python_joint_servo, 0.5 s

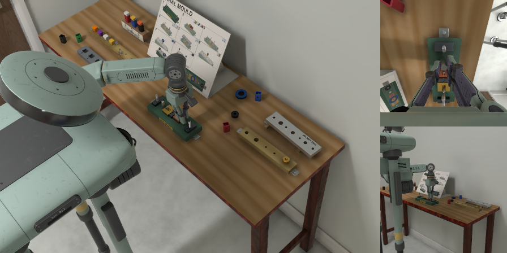R joints -84 98 79 127 77 94 46, 578 125 71, 0 0 -100, -100 0 0, 14. Torso joints 590. Base. Camera -108 -880 1437, 37 53 -76, 75 -66 -9
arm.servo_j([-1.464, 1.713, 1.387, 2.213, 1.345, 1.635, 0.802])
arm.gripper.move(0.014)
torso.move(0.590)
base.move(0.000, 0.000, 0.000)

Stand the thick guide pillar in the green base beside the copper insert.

arm.servo_j([-1.461, 1.695, 1.428, 2.219, 1.380, 1.616, 0.801])
arm.gripper.move(0.000)
torso.move(0.589)
